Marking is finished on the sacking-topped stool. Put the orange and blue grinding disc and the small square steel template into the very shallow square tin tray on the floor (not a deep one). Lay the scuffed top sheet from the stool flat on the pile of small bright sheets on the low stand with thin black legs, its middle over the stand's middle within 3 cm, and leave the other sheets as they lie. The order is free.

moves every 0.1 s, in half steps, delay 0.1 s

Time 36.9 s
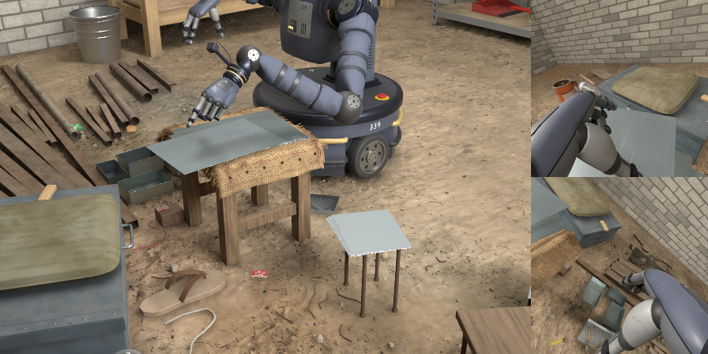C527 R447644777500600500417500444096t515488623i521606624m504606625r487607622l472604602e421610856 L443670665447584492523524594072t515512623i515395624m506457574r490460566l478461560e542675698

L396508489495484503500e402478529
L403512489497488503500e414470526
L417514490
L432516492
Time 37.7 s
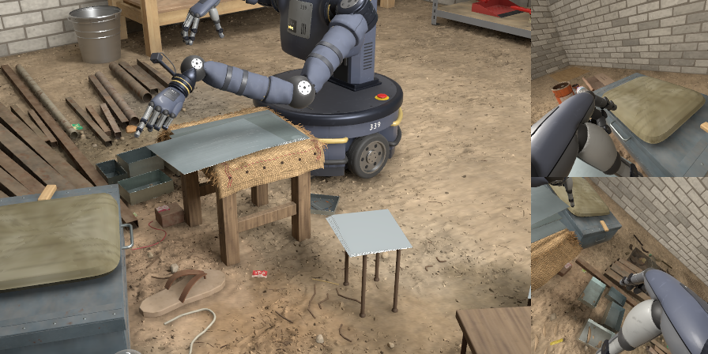C527 R447644777500600500417500444096t515488623i521606624m504606625r487607622l472604602e421610856 L412674659446583483511527596072t515512623i515395624m506457574r490460566l478461560e517666706

hold
hold
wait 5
Li501500500m500500507r500500502
Li503500500m499492527r500502516l501502508
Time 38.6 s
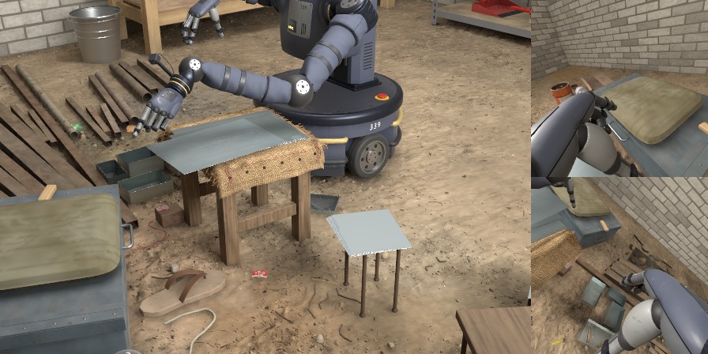C527 R447644777500600500417500444096t515488623i521606624m504606625r487607622l472604602e421610856 L412674659446583483512527596072t515512623i515395624m506457575r490460566l478461560e517666707

Li505499500m498467545r498483545l500496531
Li505499500m498444542r497447553l496469547
Lm499450523r497433536l491438535
Lm500470506r500457512l492443513
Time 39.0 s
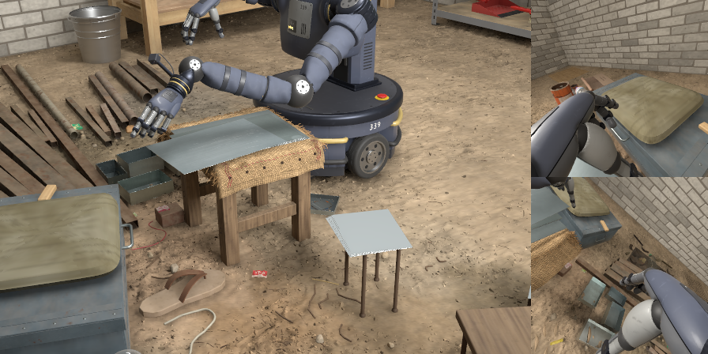C527 R447644777500600500417500444096t515488623i521606624m504606625r487607622l472604602e421610856 L412674659446583483512527596096t515512623i521394624m504408626r487416623l473433609e517666707

Lm500486500r501482499l498464494
Lr500492498l501487494
L500506500
L500524498
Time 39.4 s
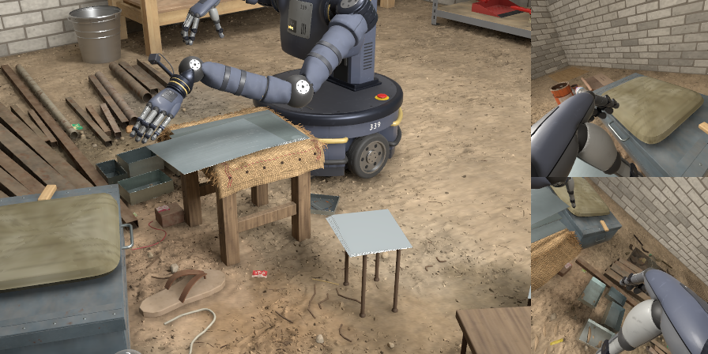C527 R447644777500600500417500444096t515488623i521606624m504606625r487607622l472604602e421610856 L412674659446583483512527596096t515512623i521394624m504394626r487395622l472397603e517666707

L501540496
L504540491
L509528485
L513516478
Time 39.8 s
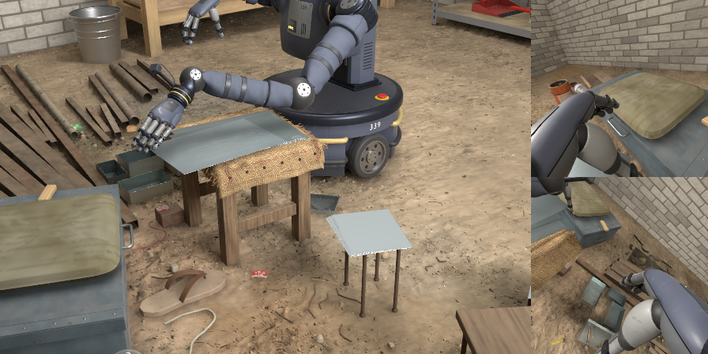C527 R447644777500600500417500444096t515488623i521606624m504606625r487607622l472604602e421610856 L413682657446583483512527596096t515512623i521394624m504394626r487393621l472396603e519669707

L514504472
L514498466
L515498461
L515500459t499499500
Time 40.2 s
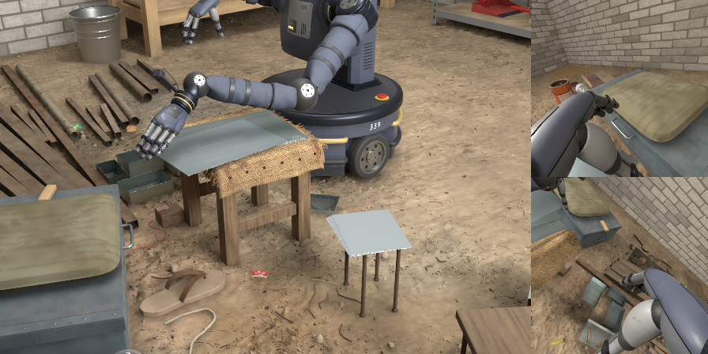C527 R447644777500600500417500444096t515488623i521606624m504606625r487607622l472604602e421610856 L416683650446583483512527596096t516513623i521394624m504394626r487393621l472396603e521668705

L514500457
L515500459
L517500461t498499500e512488483
L519498460e514488482
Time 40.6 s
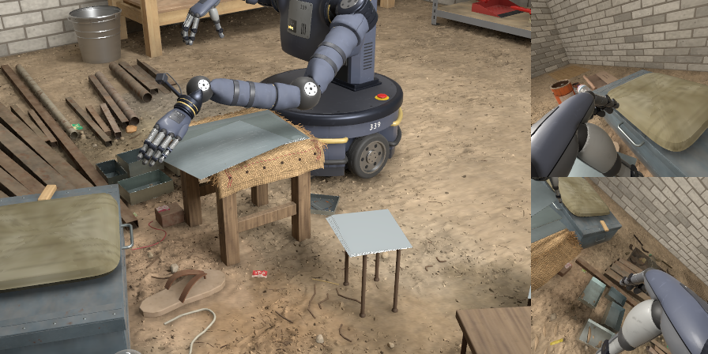C527 R447644777500600500417500444096t515488623i521606624m504606625r487607622l472604602e421610856 L419683641446583483512527596096t516512623i521394624m504394626r487393621l472396603e523666702

L519498462e513490484
L521500462
L522500464t499500500
L524500463
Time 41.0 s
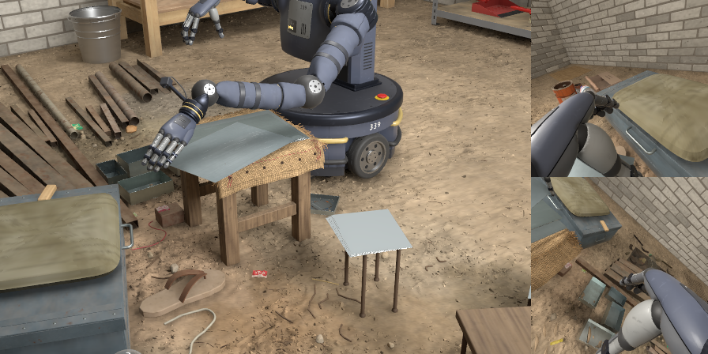C527 R447644777500600500417500444096t515488623i521606624m504606625r487607622l472604602e421610856 L424683633446583483512527596096t515512623i521394624m504394626r487393621l472396603e525664699

L522500466
L518500473
L512494483
L502478493t499499499
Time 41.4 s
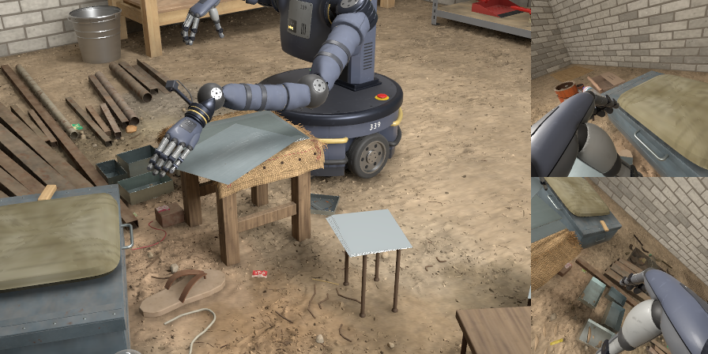C527 R447644777500600500417500444096t515488623i521606624m504606625r487607622l472604602e421610856 L428683627446583483511527596096t515512623i521394624m504394626r487393621l472396603e527663697

L498464500502498501500t500488503i500511502m500506500r500507500l500504502
L508462500510496506500t500482502i500517502m500512500r500513500l500509505
L523466494519494510500t501483502i500515501r500513500l500510505
L534466489528492514500t500490500i500510500m500511500r500513500l500511504
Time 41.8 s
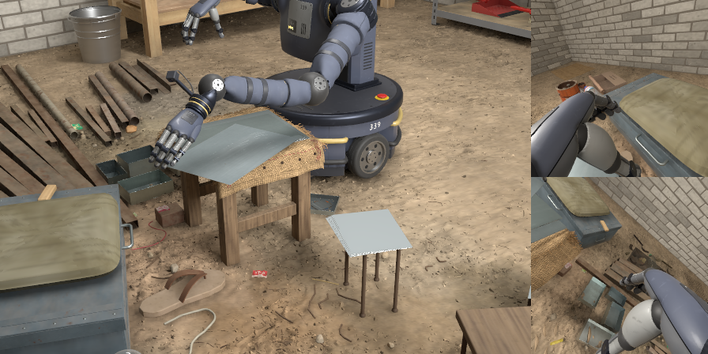C527 R447644777500600500417500444096t515488623i521606624m504606625r487607622l472604602e421610856 L430675626443581488508520598074t515496625i521409626m504404626r487405621l472405607e528661695

L542464485531490515500t500493499i500510499m500511499r500513500l500510502
L548472486532488515500t500493500i500511500m500512500r500513500l500511501
L552482485532488515500t500491500i500511500m500512500r500512500l500512500
L556492484532490515500t500490500i500510500m500512500r500511500l500511500
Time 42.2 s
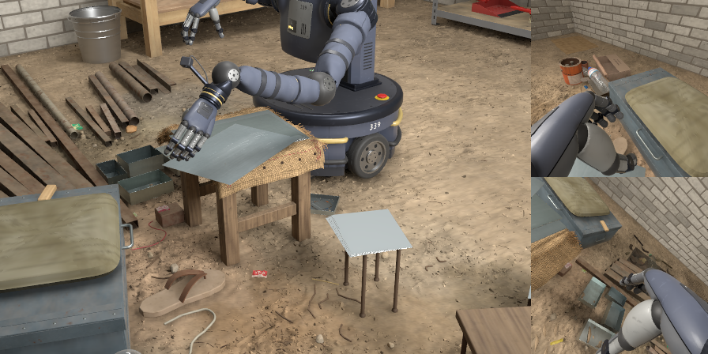C527 R447644777500600500417500444096t515488623i521606624m504606625r487607622l472604602e421610856 L440669624435576501498496600052t515487625i521422626m504418625r487421621l472419609e533660692

L562498484532490515500t500491500i500505500m500511500r500505500l500505500e541504484
L564500484532490515500t500497500i500504500m500505500r500504500l500503500
L564502484531488515500t500497500m500503500
L562502484531488515500t500496499i500504500
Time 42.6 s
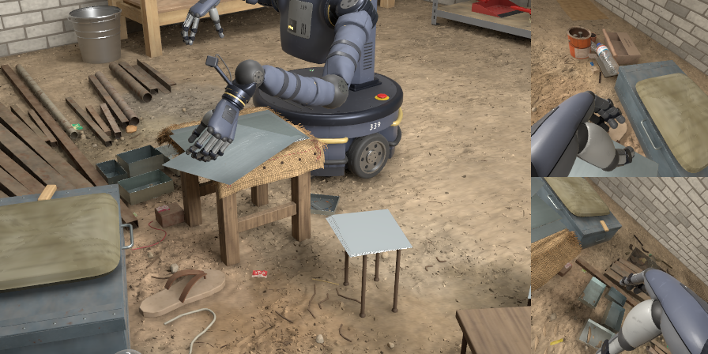C527 R447644777500600500417500444096t515488623i521606624m504606625r487607622l472604602e421610856 L453668621426566513492472596037t515480625i521428626m504427625r487428621l472426609e542662689

L562502484532490515500t500498500i500501500
L562502484533490517500i500499500
L564504484532490515500t500501500
L563504486532490515500i500499500
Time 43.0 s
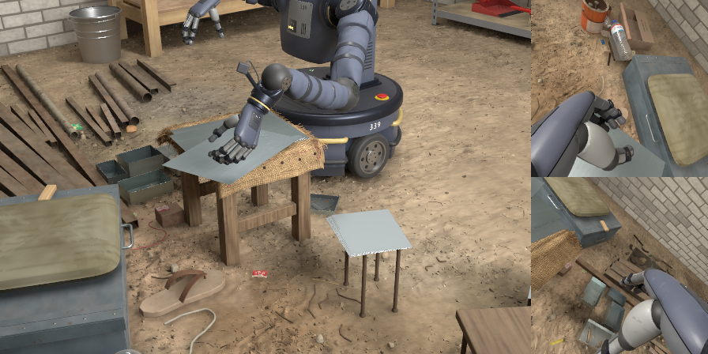C527 R447644777500600500417500444096t515488623i521606624m504606625r487607622l472604602e421610856 L466669618417552521489448585034t515478625i521429626m504428625r487428621l472426609e549664688

L563502486532488515500
L563504486532488515500
L560504485531490515500
L554506486531490515500
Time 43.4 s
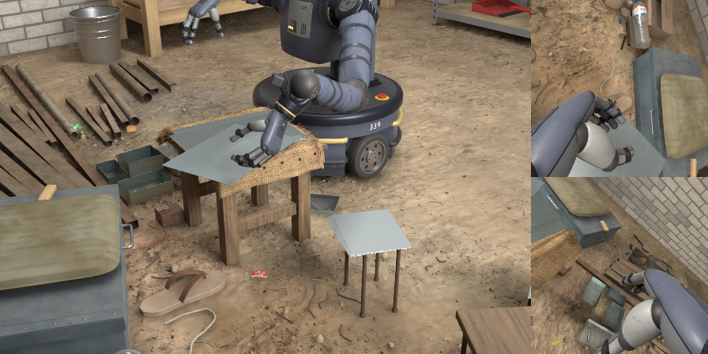C527 R447644777500600500417500444096t515488623i521606624m504606625r487607622l472604602e421610856 L478669615411538524489430571034t515478624i521429626m504428625r487428621l472426609e554664688

L549510490532490515500
L541516492532490515500
L532520494532490515500
L522526497532488515500
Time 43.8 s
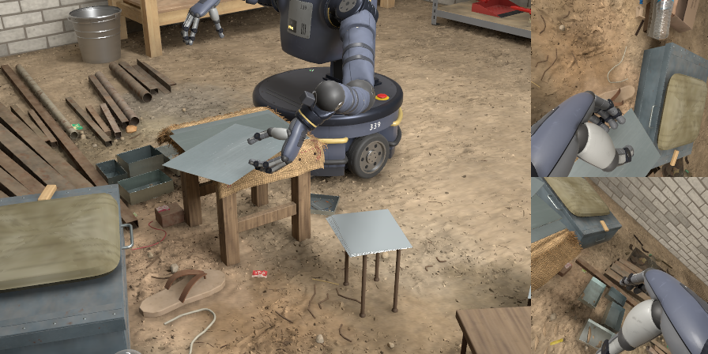C527 R447644777500600500417500444096t515488623i521606624m504606625r487607622l472604602e421610856 L489671613405519523494413548035t515478624i521429626m504428625r487428621l472426609e559665687

L514530499531488515500
L506534500531488515500
L502534501532490515500
L500534502532490515500
